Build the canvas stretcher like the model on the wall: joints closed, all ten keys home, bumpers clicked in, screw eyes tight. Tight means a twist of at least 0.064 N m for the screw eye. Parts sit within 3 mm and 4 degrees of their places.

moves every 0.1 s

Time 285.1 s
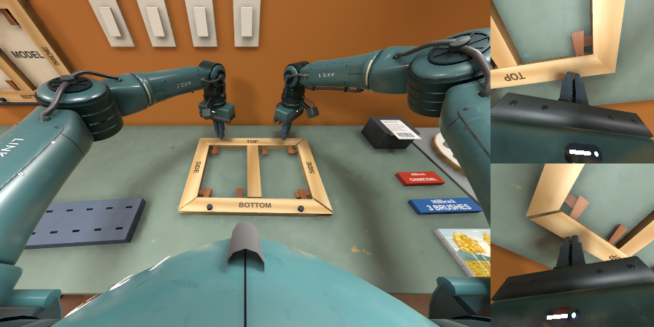C547 R536597376500600500431500428003e570520313 L475594377499600500407499537003e434534315 E500547

hold
R500501501500500500500 L500501501
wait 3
R500500500 L500500500
hold
hold
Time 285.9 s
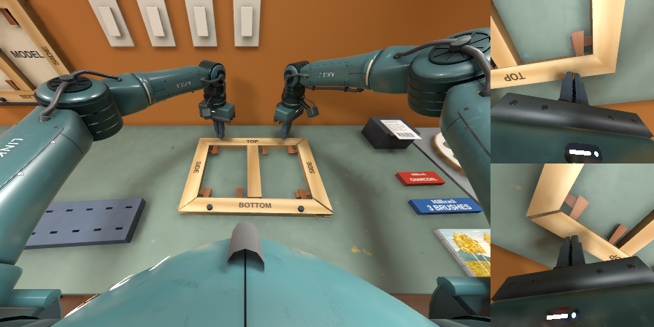C547 R536597376500600500431500428003e570520313 L475594377499600500407499537003e434533315 E500547

hold
R500500500500500500527 L500500500500500500527
hold
hold
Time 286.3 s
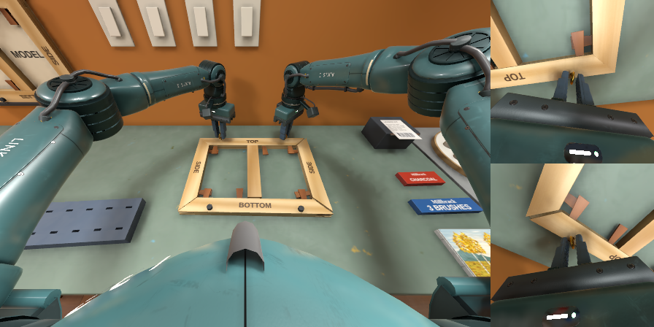C547 R536597376500600500431500428020e570520313 L475594377499600500407499537021e434533315 E500547

hold
hold
hold
hold
R500501500500486499500 L500501500500487499500
